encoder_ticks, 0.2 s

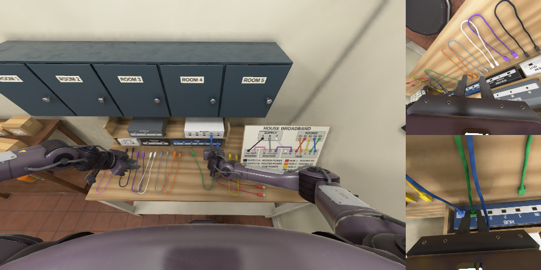R joints 42 27 -92 82 13 -56 81, 565 -59 61, 75 -1 -66, 2 100 0, 14. L joints -28 102 -7 119 -27 1 72, 410 317 184, 32 -33 -89, 72 70 0, 28. Torso joints 785. Base. Head 0 52. Camera 130 2 769, 61 0 -79, 0 -100 0
2525,2352,1005,2985,2201,1414,2973,14,1733,3209,1963,3405,1736,2061,2869,28,785,0,0,2048,2047,2639

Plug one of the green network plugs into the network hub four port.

2521,2329,1010,2949,2195,1428,2975,0,1734,3209,1962,3406,1736,2061,2869,28,785,0,0,2048,2048,2639
